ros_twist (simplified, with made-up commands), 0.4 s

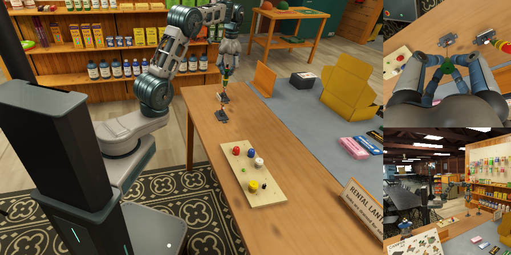R 607 -270 1054, 0 0 -100, 78 -63 0, 27, tips 0 -21 157, 22 0 157, 0 24 157, -23 0 157. Base. Camera -453 -452 1505, 76 25 -60, 33 -94 2

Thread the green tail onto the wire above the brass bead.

twist: {linear: {x: -0.001, y: 0.001, z: -0.021}, angular: {x: 0.00, y: 0.00, z: 0.00}}
gripper: {position: 0.012}
thumb: {thumb_x: 0.000, thumb_y: 0.000, thumb_z: 0.000}
index: {index_x: 0.000, index_y: 0.000, index_z: 0.000}
middle: {middle_x: 0.000, middle_y: 0.000, middle_z: 0.000}
ring: {ring_x: 0.000, ring_y: 0.000, ring_z: 0.000}
cmd_vel: {linear: {x: 0.000, y: 0.000}, angular: {z: 0.000}}
